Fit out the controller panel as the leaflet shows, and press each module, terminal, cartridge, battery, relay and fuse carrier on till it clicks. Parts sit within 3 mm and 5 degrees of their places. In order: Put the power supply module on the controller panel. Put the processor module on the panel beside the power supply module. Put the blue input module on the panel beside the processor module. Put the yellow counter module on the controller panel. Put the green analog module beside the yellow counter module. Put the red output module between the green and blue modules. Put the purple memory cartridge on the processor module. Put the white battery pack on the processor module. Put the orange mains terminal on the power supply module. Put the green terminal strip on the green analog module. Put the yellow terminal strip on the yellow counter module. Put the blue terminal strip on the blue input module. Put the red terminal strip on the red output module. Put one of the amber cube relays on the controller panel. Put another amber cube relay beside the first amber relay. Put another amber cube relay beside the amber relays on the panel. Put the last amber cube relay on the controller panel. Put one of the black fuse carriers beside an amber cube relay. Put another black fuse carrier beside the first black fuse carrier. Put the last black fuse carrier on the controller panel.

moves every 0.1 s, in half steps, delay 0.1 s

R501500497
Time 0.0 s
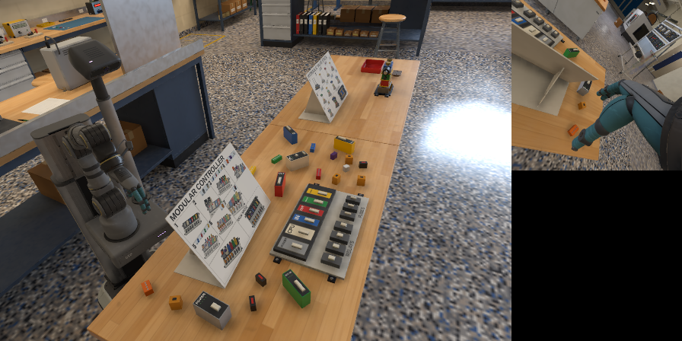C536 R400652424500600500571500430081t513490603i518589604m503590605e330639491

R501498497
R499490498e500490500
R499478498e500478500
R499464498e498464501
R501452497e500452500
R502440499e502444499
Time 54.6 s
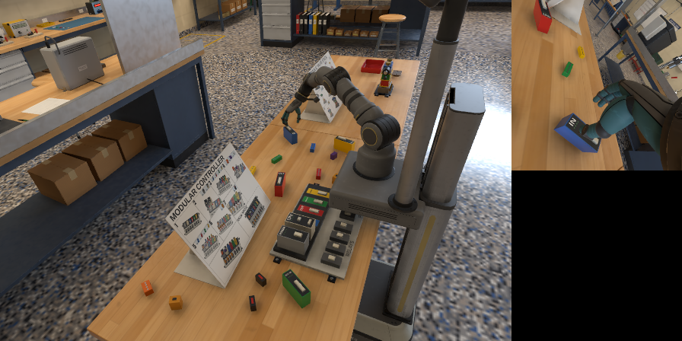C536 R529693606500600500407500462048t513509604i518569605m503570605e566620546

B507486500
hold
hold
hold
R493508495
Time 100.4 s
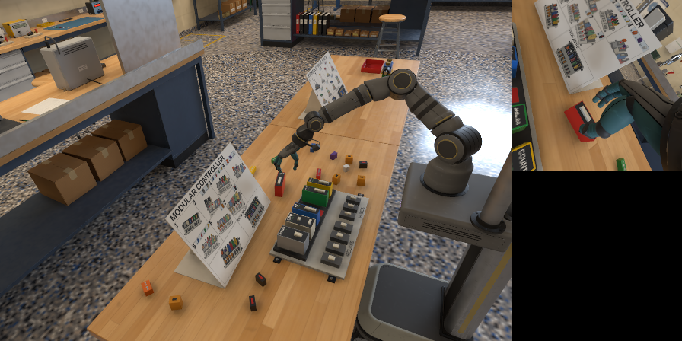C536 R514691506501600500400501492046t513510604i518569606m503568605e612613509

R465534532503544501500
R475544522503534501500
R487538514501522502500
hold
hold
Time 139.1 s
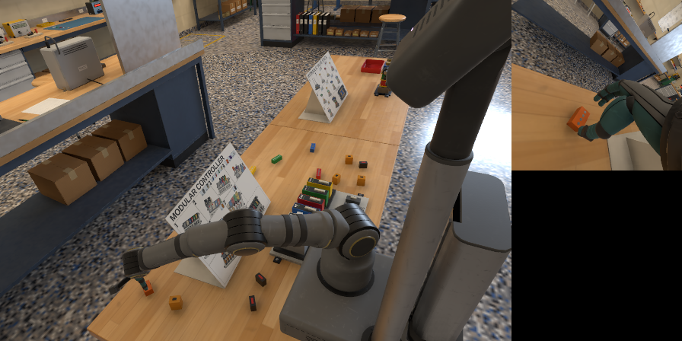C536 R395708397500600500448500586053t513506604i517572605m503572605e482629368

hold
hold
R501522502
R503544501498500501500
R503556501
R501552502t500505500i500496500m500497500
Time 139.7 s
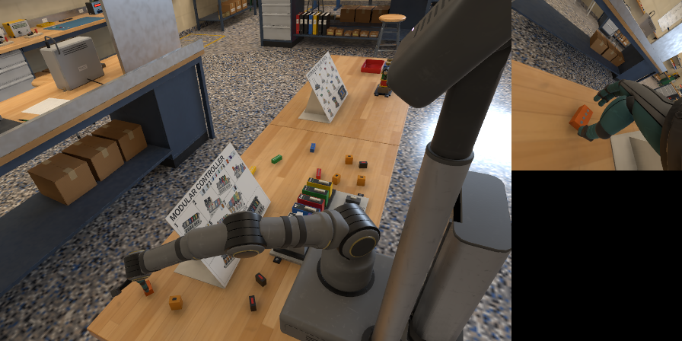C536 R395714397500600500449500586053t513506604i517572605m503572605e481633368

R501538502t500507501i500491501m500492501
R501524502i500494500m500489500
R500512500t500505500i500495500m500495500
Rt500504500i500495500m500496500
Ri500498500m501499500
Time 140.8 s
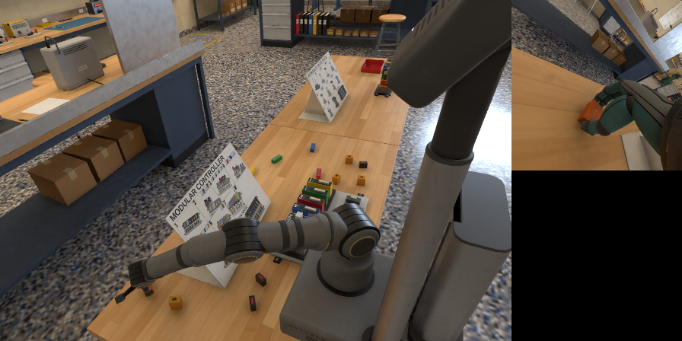C536 R395719397500600500449500586034t513515604i518562605m504562605e481636368

Rt503527492i499482495
R506488495500498500500
R513466482500494500500
R529446456500488500500
R548438426500480500500
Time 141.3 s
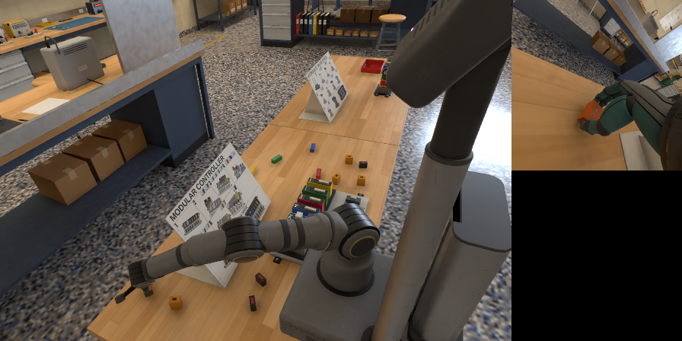C536 R396717396500600500447500585034t514515605i517562605m503562605e481634367

R563438398500474500500
R573440384500470500500
R577442378500470500500
R578444377499470498500
R578444375499470498500
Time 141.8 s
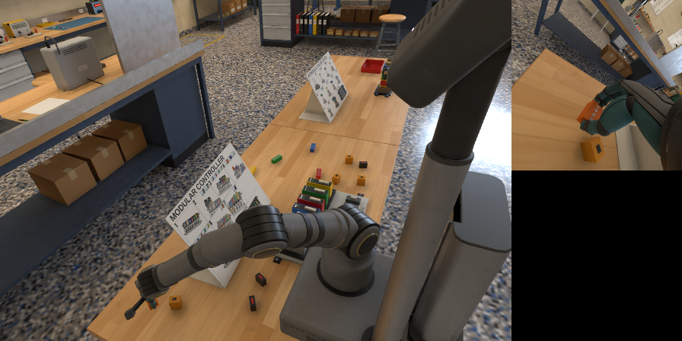C536 R408705376499600500433499574034t514515605i517562605m503562605e492616356

R579446374499470498500
R579444374499468498500
R579446374499468498500
R577446378499470498500
R574448381499470498500
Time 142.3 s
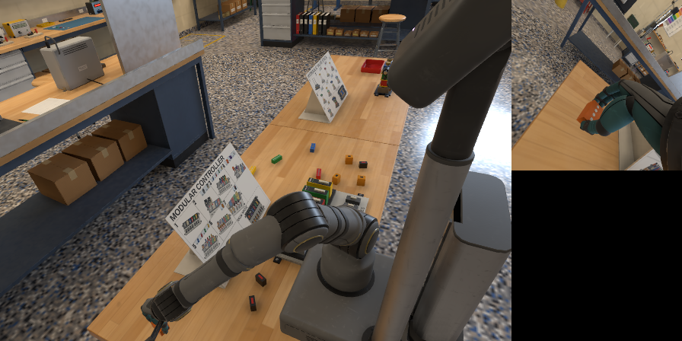C536 R423695352499600499419500559034t514515605i517562605m503562605e508603348

R567452389500474500500
R559456405500476500500
R545468430500482500500
R527478457
hold
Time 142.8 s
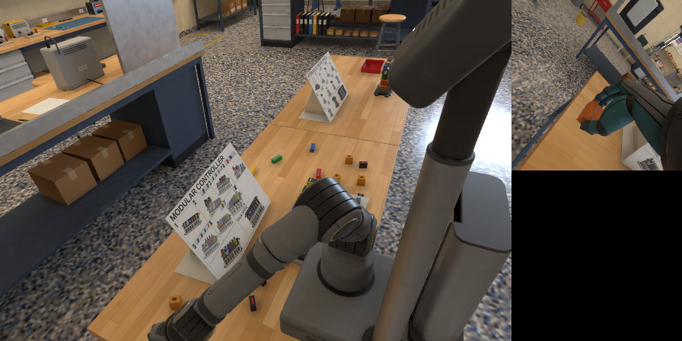C536 R436686332499600499411500545034t514515605i517562605m503562605e522595348

hold
hold
R499500503499500498500t501527492
R499500503
hold
hold
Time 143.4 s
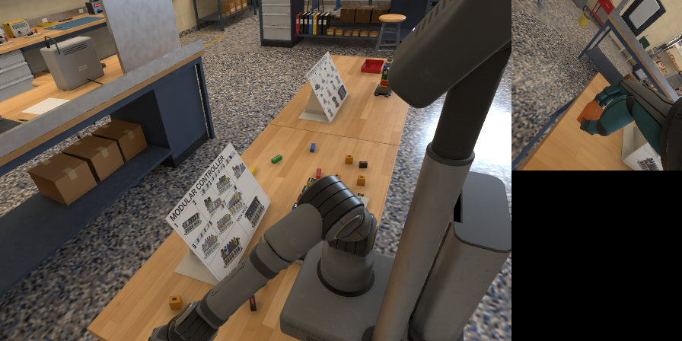C536 R436686331500600499410500544034t514515605i517562605m503562605e522595348

B500498500
B498493500
B496484500
B493475500
B491466501
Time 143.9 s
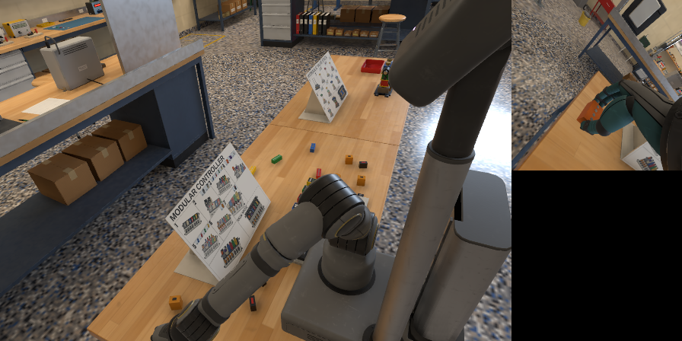C536 R438686333500600499410501544034t514515605i517562605m503562605e524595350

B489458501
B488450501
B486444500
B484439501
R501498502 B483434501
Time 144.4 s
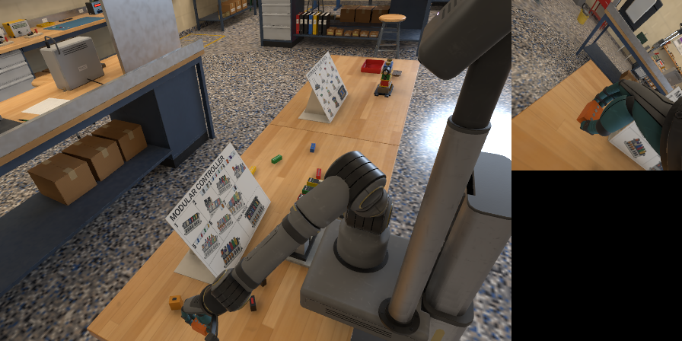C536 R453686350500600499410501544034t514515605i517562605m503562605e538595367

B482430501
B481427501
B481426501
B481426501
B481428501
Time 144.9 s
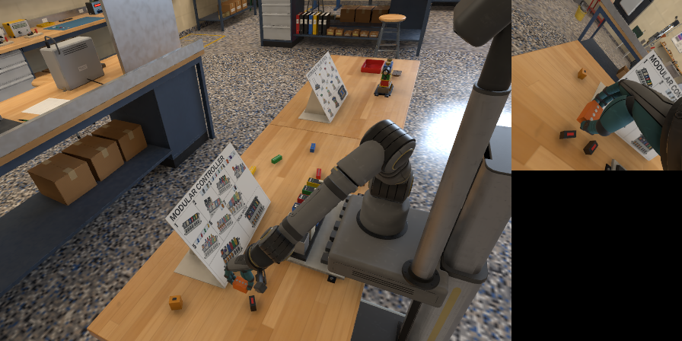C536 R477686377500600499410501544034t514515605i517562605m503562605e562595395

B482430501
B483433501
B484437501
B485442501
B487448501
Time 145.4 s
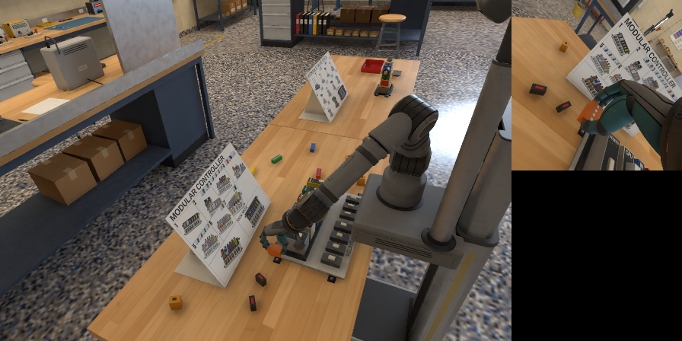C536 R502686407500600499410501543034t514515605i517562605m503562605e589595426

B489455500
B491464500
B493472500
B495481501
B497490500
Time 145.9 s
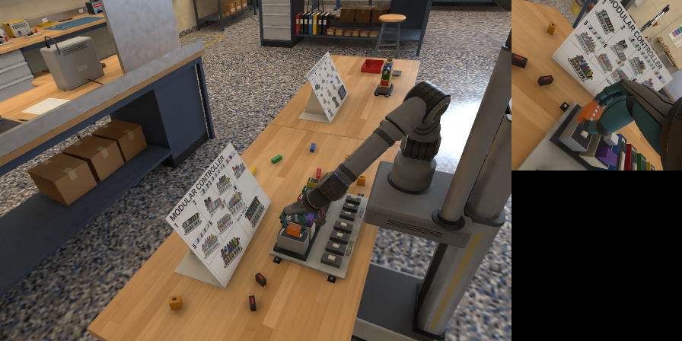C536 R515686422500600499410501543034t514515605i517562605m503562605e600595440

hold
hold
hold
hold
R501500506
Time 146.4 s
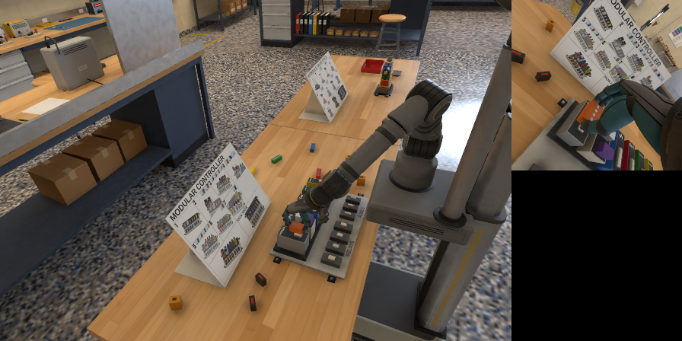C536 R516686423500600499410501543034t514515605i517562605m503562605e601595441

R505506520t500527492
R508516534500502500500
R509530536
R506540526
R503534514500502500500
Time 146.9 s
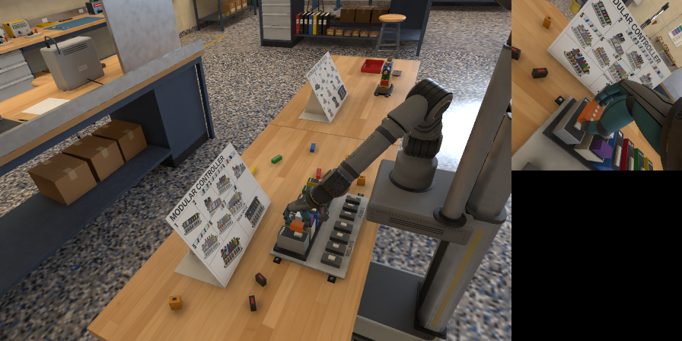C536 R517688427500600499410501544034t512515605i517562605m503562605e601595441

hold
hold
hold
hold
R503510501501500497500
R503520501503500496500
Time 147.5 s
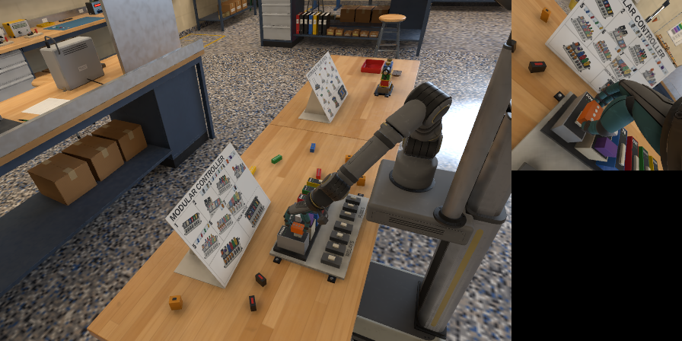C536 R517692428500600499410501545034t512515604i517562605m503562605e600597439

R503526501
R501528502
R501528502
R501530502t503527492
R501532502
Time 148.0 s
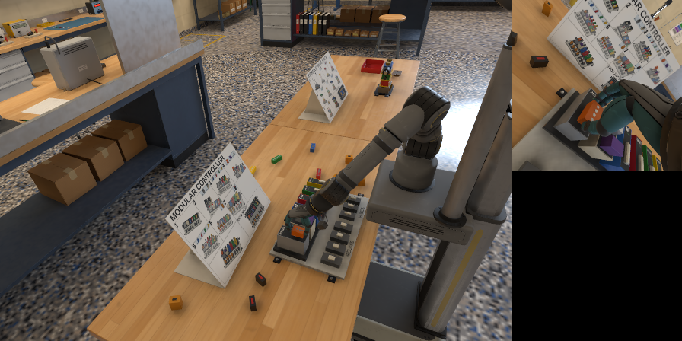C536 R517696428502600501411501545034t512515604i517562605m503562605e599599437

R501530502
R501530502
hold
R503526501
hold
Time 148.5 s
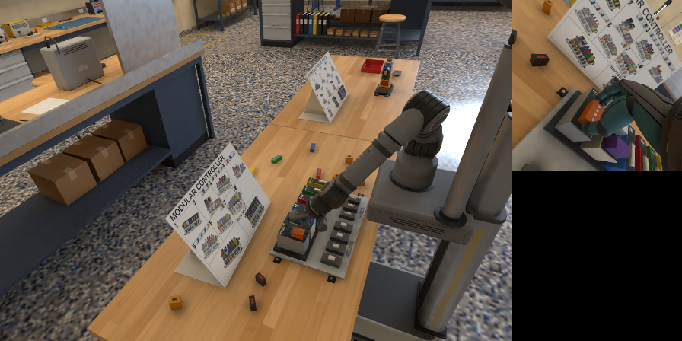C536 R517699428501600500411501545034t512514604i517561604m503561604e598600436

hold
R503510501
R503498501t502522495i500488497m500493498
R503496501t501507499i500496499m500497499
Rt500499500i500501500m500501500
Rt500498500
Rt500498500i500501500m500501500
